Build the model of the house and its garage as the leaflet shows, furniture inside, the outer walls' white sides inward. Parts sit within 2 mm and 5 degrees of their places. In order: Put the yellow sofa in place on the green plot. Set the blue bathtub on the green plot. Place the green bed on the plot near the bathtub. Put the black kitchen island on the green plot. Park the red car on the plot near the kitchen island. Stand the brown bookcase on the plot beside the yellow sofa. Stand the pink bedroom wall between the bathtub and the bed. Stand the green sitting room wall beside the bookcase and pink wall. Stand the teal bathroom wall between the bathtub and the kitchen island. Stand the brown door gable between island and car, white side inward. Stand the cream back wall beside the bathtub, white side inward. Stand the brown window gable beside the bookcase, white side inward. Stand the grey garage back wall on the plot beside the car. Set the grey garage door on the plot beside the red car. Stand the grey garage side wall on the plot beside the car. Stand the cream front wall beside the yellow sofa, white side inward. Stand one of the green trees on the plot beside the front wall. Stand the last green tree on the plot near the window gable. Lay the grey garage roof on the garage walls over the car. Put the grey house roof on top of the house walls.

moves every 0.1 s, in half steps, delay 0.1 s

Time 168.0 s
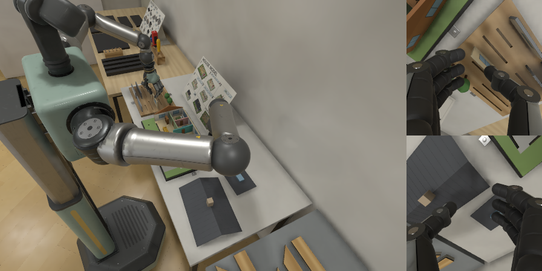C547 R520710405500600500526500597049t500466645i523532646m500533647r477533647e519610338 L438719538510599497408510538027t500523645i523479646m500479647r477479646e362617541

L425518566501432502500
L427522565501432502500
L434524560500438500500
L449524546500452500500
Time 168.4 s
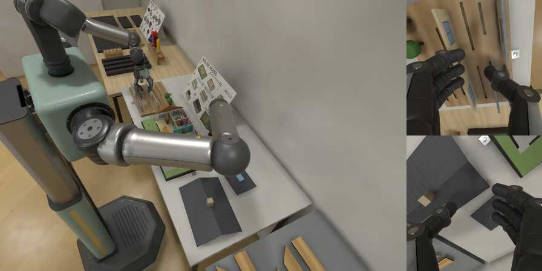C547 R520710405500600500526500597049t500466645i523532646m500533647r477533647e519610338 L420725555509600501402509481027t500523645i523479646m500479647r477479646e348623539

L464524532500466500500
L482514513501484502500
L496506500
L501500497502500499500
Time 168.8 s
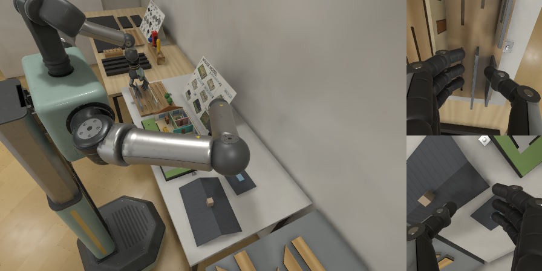C547 R520710405500600500526500597049t500466645i523532646m500533647r477533647e519610338 L411730563508600503411508455027t500523645i523479646m500479647r477479646e344625538

hold
hold
hold
hold
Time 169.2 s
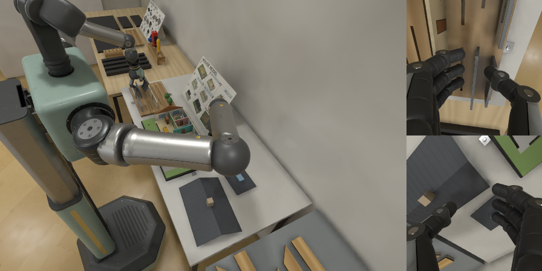C547 R520710405500600500526500597049t500466645i523532646m500533647r477533647e519610338 L411730563508600504411509455027t500523645i523479646m500479647r477479646e343625538

hold
L501496497
L502496496
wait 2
L498498497
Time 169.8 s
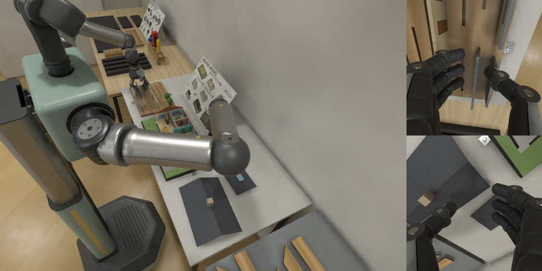C547 R520710405500600500526500597049t500466645i523532646m500533647r477533647e519610338 L412730563508600504411509455027t500523645i523479646m500479647r477479646e344625538

hold
B497496500
B490486499
B482474498
B476465498
